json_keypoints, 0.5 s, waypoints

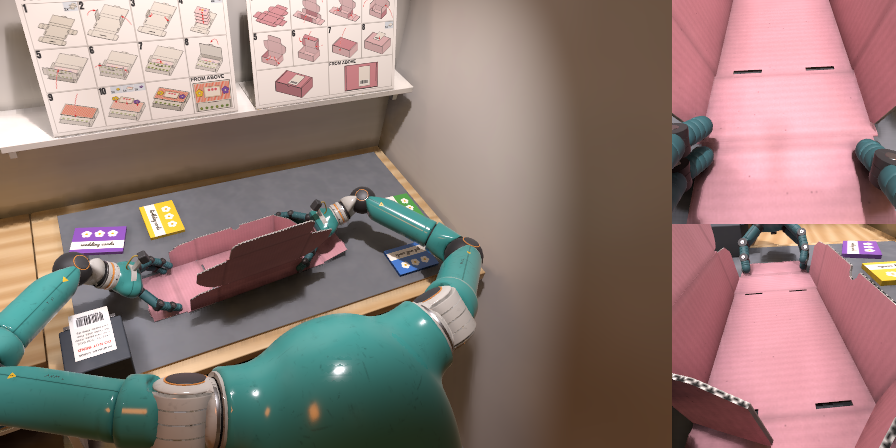R 532 -123 54, 0 92 -39, 100 1 1, 126, tips 0 -90 137, 12 90 136, -12 85 140. L 515 177 30, 4 -78 -63, -100 0 -7, 101, tips 0 60 145, 12 -58 147, -12 -58 146. Base. Camera -293 276 1024, 60 -40 -69, -44 -89 13
{"right": {"points": [532.2, -233.5, 100.2, 458.6, -123.3, 53.5, 604.7, -122.2, 54.4], "thumb": [0.0, -89.5, 136.7], "index": [11.5, 89.6, 136.4], "middle": [-11.5, 84.6, 139.8]}, "left": {"points": [509.9, 269.8, 105.3, 454.7, 176.9, 25.4, 575.2, 176.6, 33.9], "thumb": [0.0, 59.8, 144.9], "index": [11.5, -57.8, 147.2], "middle": [-11.5, -58.4, 146.0]}, "base": [0.0, 0.0, 0.000]}

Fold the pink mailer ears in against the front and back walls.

{"right": {"points": [539.9, -206.2, 98.3, 460.4, -101.4, 49.0, 606.2, -92.3, 49.5], "thumb": [0.0, -83.2, 140.1], "index": [11.5, 90.9, 136.5], "middle": [-11.5, 83.7, 140.8]}, "left": {"points": [508.3, 269.4, 95.7, 454.5, 177.3, 14.5, 573.6, 177.1, 23.8], "thumb": [0.0, 57.8, 145.9], "index": [11.5, -58.2, 147.1], "middle": [-11.5, -58.4, 146.2]}}
